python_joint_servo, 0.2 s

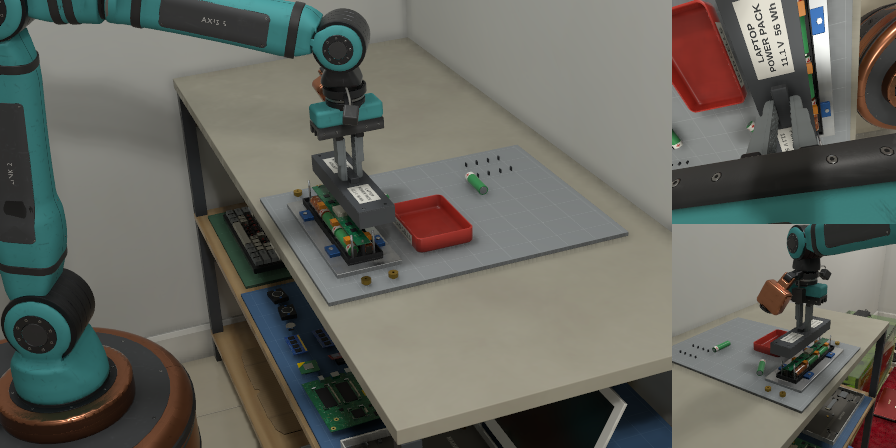R joints 11 -1 105 0 76 -116, 626 -112 123, 0 0 -100, -97 -26 0, 15. Camera 541 -1786 898, 3 89 -46, 100 -7 -7
arm.servo_j([0.197, -0.022, 1.833, 0.002, 1.331, -2.029])
arm.gripper.move(0.015)

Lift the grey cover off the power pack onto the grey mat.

arm.servo_j([0.170, 0.090, 1.707, 0.002, 1.343, -2.002])
arm.gripper.move(0.009)
